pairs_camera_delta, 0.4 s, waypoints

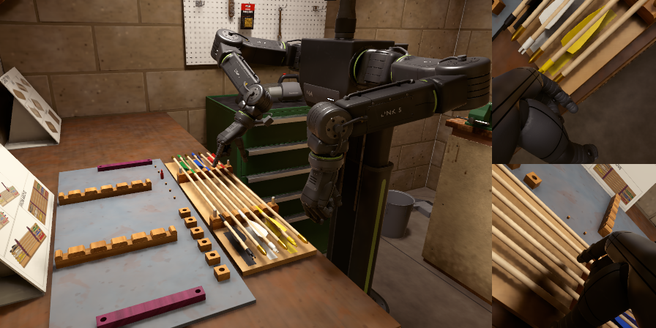R -48 -6 1037, -1 93 36, -90 15 -41, 61, tips 13 -11 103, 13 89 104, 5 37 63, -8 35 54, -18 34 48. L 174 100 742, 55 64 54, 71 -69 10, 26, tips 12 -13 105, 13 -66 105, 5 -37 62, -8 -34 56, -18 -32 50. Base. Camera 445, 1 -93 -36

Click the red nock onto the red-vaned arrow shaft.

R: position x=+0 y=+0 z=+0 grip=+1 thumb thumb_x=+0 thumb_y=+0 thumb_z=+0 index index_x=+0 index_y=+0 index_z=+0 middle middle_x=+0 middle_y=+0 middle_z=+0 ring ring_x=+0 ring_y=-1 ring_z=+1 little little_x=+1 little_y=-1 little_z=+2 | L: position x=+0 y=+0 z=+0 grip=+41 thumb thumb_x=+0 thumb_y=+22 thumb_z=-1 index index_x=+5 index_y=-20 index_z=+0 middle middle_x=+0 middle_y=-38 middle_z=+42 ring ring_x=+0 ring_y=+0 ring_z=-1 little little_x=+0 little_y=+0 little_z=+0 | base forward=+0 left=+0 turn_left=+0.0
